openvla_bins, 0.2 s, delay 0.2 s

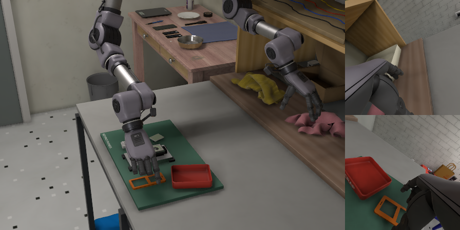R -72 176 1437, 8 86 50, 38 44 -81, 63, tips 15 -4 125, 25 99 126, 5 47 94, -11 47 98, -29 49 98. L 426 -11 1578, 0 88 47, -77 -29 57, 96, tips 15 12 123, 26 -105 124, 5 -106 125, -16 -106 122, -40 -102 103. Base. Camera 890, -1 -88 -48

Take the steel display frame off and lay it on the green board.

128 128 128 128 128 128 190 128 128 128 128 128 128 128 127 127 128 128 128 128 129 126 128 128 128 128 128 128 255 128 128 128 128 128 128 128 128 128 128 128 128 128 128 128 128 128 128
